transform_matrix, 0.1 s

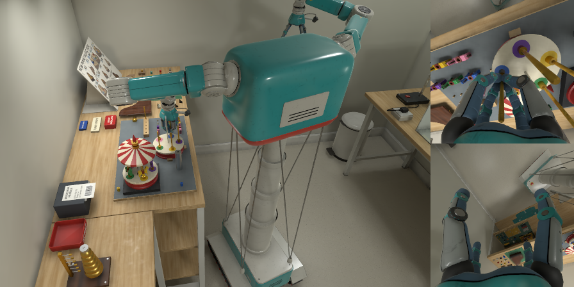R 447 -371 381, 0 0 -100, 0 100 0, 126, tips 0 -73 123, 72 0 123, 0 72 123, -72 0 123. L 326 359 95, 0 0 -100, -98 -21 0, 4, tips 0 8 124, 9 0 123, 0 -9 124, -8 0 123. Base. Camera -811 673 1010, 68 -33 -65, -42 -91 2
right matrix: -1.000 0.000 -0.003 0.447 0.000 1.000 0.000 -0.371 0.003 0.000 -1.000 0.381; gripper: 0.126; thumb: 0.000 -0.073 0.123; index: 0.072 0.000 0.123; middle: 0.000 0.072 0.123; ring: -0.072 0.000 0.123
left matrix: 0.211 -0.977 -0.002 0.326 -0.977 -0.211 -0.002 0.359 0.002 0.002 -1.000 0.095; gripper: 0.004; thumb: 0.000 0.008 0.124; index: 0.009 0.000 0.123; middle: 0.000 -0.009 0.124; ring: -0.008 0.000 0.123
base: 0.000 0.000 0.000

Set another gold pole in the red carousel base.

left matrix: 0.211 -0.977 -0.001 0.326 -0.977 -0.211 -0.002 0.359 0.002 0.002 -1.000 0.095; gripper: 0.009; thumb: 0.000 0.012 0.124; index: 0.013 0.000 0.123; middle: 0.000 -0.012 0.124; ring: -0.012 0.000 0.123
